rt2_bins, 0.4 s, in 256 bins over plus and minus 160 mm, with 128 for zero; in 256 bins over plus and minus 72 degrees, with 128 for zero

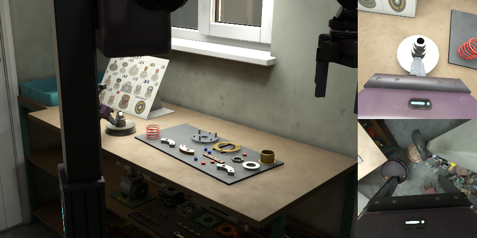R 343 -495 1227, 0 0 -100, 0 -100 0, 110. L 102 617 851, 62 34 -71, 47 -88 0, 0. Base. Camera -236 -1201 1466, 31 90 -31, 94 -33 0

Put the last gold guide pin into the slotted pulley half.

0 128 128 128 128 128 128 0 122 125 136 128 128 128 255 128 128 128
